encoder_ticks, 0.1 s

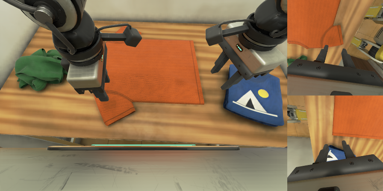R joints 126 57 -126 136 -80 74 -34, 305 -207 953, 0 0 -100, 96 27 0, 44. L joints 140 22 -132 137 -64 48 1, 271 100 954, 0 0 -100, -100 -7 0, 44. Torso joints 390. Base. Head 0 63. Camera 103 0 1242, 45 0 -89, 0 -100 0
3485,2699,618,3596,1143,2891,1659,44,3637,2293,542,3602,1318,2590,2060,44,390,0,0,2048,2048,2766

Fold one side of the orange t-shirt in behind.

3404,2699,623,3594,1067,2870,1750,44,3600,2244,515,3619,1237,2530,2233,44,389,0,0,2048,2048,2765
